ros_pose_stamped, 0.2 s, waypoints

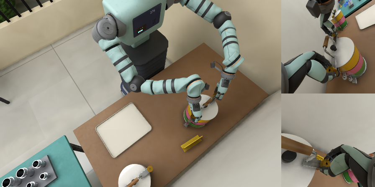R 608 -101 207, 0 0 -100, 89 -46 0, 19, tips 13 24 104, 19 55 105, 3 56 105. L 596 81 209, 0 -1 -100, -65 76 -1, 18, tips 15 -25 104, 17 -56 105, 3 -55 105. Base. Camera 661 -436 1020, -37 22 -90, 61 79 -6
right_pose: {position: {x: 0.6076, y: -0.1007, z: 0.2069}, orientation: {x: -0.855, y: -0.519, z: 0.000, w: 0.001}}
right_gripper: {position: 0.0191}
right_thumb: {thumb_x: 0.0131, thumb_y: 0.0236, thumb_z: 0.1045}
right_index: {index_x: 0.0186, index_y: 0.0551, index_z: 0.1053}
right_middle: {middle_x: 0.0035, middle_y: 0.0556, middle_z: 0.1050}
left_pose: {position: {x: 0.5955, y: 0.0814, z: 0.2085}, orientation: {x: -0.345, y: 0.939, z: -0.003, w: 0.000}}
left_gripper: {position: 0.0180}
left_thumb: {thumb_x: 0.0154, thumb_y: -0.0249, thumb_z: 0.1040}
left_index: {index_x: 0.0174, index_y: -0.0555, index_z: 0.1047}
left_middle: {middle_x: 0.0031, middle_y: -0.0554, middle_z: 0.1052}
base: {forward: 0.0000, left: 0.0000, turn_left: 0.000}

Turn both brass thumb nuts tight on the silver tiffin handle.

right_pose: {position: {x: 0.6072, y: -0.1017, z: 0.2071}, orientation: {x: -0.866, y: -0.501, z: 0.002, w: -0.002}}
right_gripper: {position: 0.0050}
right_thumb: {thumb_x: 0.0136, thumb_y: 0.0266, thumb_z: 0.1040}
right_index: {index_x: 0.0181, index_y: 0.0536, index_z: 0.1048}
right_middle: {middle_x: 0.0030, middle_y: 0.0546, middle_z: 0.1050}
left_pose: {position: {x: 0.5958, y: 0.0816, z: 0.2088}, orientation: {x: -0.325, y: 0.946, z: -0.002, w: -0.001}}
left_gripper: {position: 0.0039}
left_thumb: {thumb_x: 0.0144, thumb_y: -0.0269, thumb_z: 0.1029}
left_index: {index_x: 0.0169, index_y: -0.0540, index_z: 0.1042}
left_middle: {middle_x: 0.0031, middle_y: -0.0534, middle_z: 0.1047}
base: {forward: 0.0000, left: 0.0001, turn_left: 0.000}
